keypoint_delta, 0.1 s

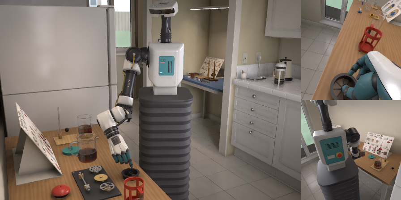R -88 613 1218, 36 93 10, 27 0 -96, 14, tips 15 27 124, 16 67 125, 7 43 74, -10 40 66, -21 39 59. Base. Camera 686, 0 26 97, 100 -1 0

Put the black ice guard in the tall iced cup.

R500500500499500505501500496t500499500i500501500m500500500r500500500l501500500 B500500500
